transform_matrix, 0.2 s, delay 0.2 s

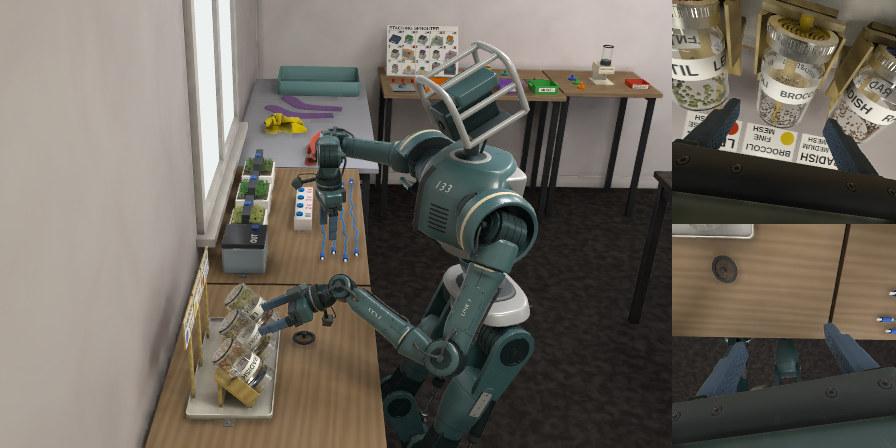R 335 -193 263, -1 0 -100, -2 -100 0, 88. L 555 32 148, 87 -24 -42, 26 97 -1, 96. Base. Camera 848 1614 1193, -26 -86 -44, -96 27 2
right matrix: 1.000 -0.015 -0.005 0.335 -0.015 -1.000 0.000 -0.193 -0.005 0.000 -1.000 0.263; gripper: 0.088
left matrix: -0.411 0.258 0.874 0.555 0.104 0.966 -0.237 0.032 -0.906 -0.006 -0.424 0.148; gripper: 0.096
base: 0.000 0.000 0.000

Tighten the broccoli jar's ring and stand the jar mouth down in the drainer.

right matrix: 1.000 -0.015 -0.004 0.335 -0.015 -1.000 -0.001 -0.193 -0.004 0.001 -1.000 0.263
left matrix: -0.414 0.258 0.873 0.476 0.114 0.966 -0.232 0.053 -0.903 0.004 -0.429 0.205
